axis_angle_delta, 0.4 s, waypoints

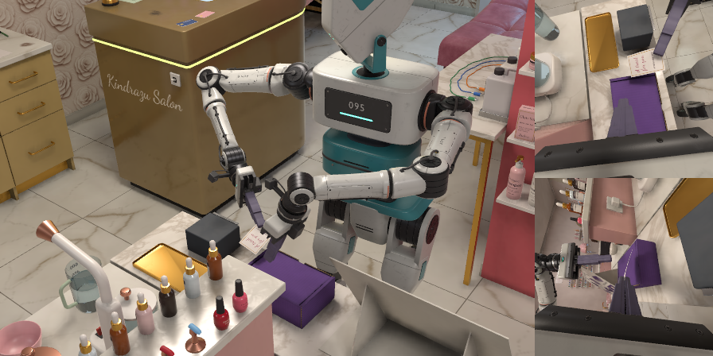R 426 -144 135, 57 76 -31, -18 -25 -95, 0. L 542 -35 150, 0 -37 -93, -99 10 -4, 0. Base. Camera 1632 739 1233, -69 -49 -53, -56 83 -4

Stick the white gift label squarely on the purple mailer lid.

right position: 2.2 6.3 -0.3; rotation: 0.06 0.26 0.96 0.2; gripper: 0.0
left position: 0.0 0.0 0.0; gripper: 0.0
base: 0.0 0.0 0.0
